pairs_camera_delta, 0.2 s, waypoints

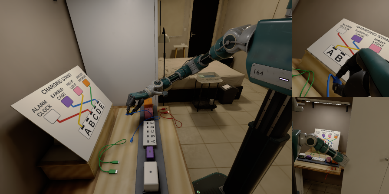R -83 79 686, -46 89 -5, -66 -38 -64, 3, tips 14 34 124, 16 59 126, 6 45 63, -10 43 56, -22 42 51. Base. Camera 556, -5 -87 -49

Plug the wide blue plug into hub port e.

position x=+11 y=-4 z=+5 rotation rx=-7.7 ry=+14.7 rz=+4.5 grip=-3 thumb thumb_x=+2 thumb_y=+16 thumb_z=-6 index index_x=+2 index_y=-16 index_z=-6 middle middle_x=+0 middle_y=+0 middle_z=+0 ring ring_x=+0 ring_y=+0 ring_z=+0 little little_x=+0 little_y=+0 little_z=+0 | base forward=+0 left=+0 turn_left=+0.0
